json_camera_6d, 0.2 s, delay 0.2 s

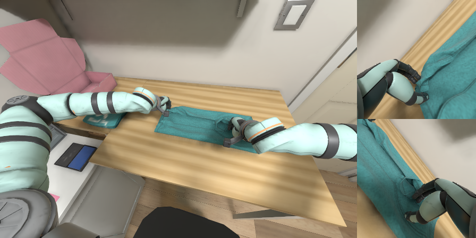R 210 57 473, 6 56 83, 9 -83 55, 32, tips 12 17 105, 18 62 105, 3 62 105. L -57 -40 585, 13 55 83, -29 82 -50, 32, tips 12 -17 104, 18 -62 105, 3 -62 105. Base. Camera 442, -5 -65 -76
{"right": {"position": [0.210, 0.057, 0.473], "rotation": [-0.994, -0.043, 0.101, 0.092, -0.829, 0.552], "gripper": 0.032, "thumb": [0.012, 0.017, 0.105], "index": [0.018, 0.062, 0.105], "middle": [0.003, 0.062, 0.105]}, "left": {"position": [-0.057, -0.040, 0.585], "rotation": [0.947, 0.176, -0.270, -0.293, 0.818, -0.495], "gripper": 0.032, "thumb": [0.012, -0.017, 0.104], "index": [0.018, -0.062, 0.105], "middle": [0.003, -0.062, 0.105]}, "base": [0.000, 0.000, 0.000]}

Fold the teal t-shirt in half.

{"right": {"position": [0.205, 0.074, 0.459], "rotation": [-0.997, -0.009, 0.079, 0.055, -0.796, 0.602], "gripper": 0.034, "thumb": [0.012, 0.016, 0.105], "index": [0.018, 0.063, 0.105], "middle": [0.003, 0.062, 0.105]}, "left": {"position": [-0.066, -0.026, 0.573], "rotation": [0.933, 0.225, -0.282, -0.347, 0.773, -0.532], "gripper": 0.034, "thumb": [0.012, -0.016, 0.104], "index": [0.018, -0.063, 0.105], "middle": [0.003, -0.063, 0.105]}, "base": [0.000, 0.000, 0.000]}
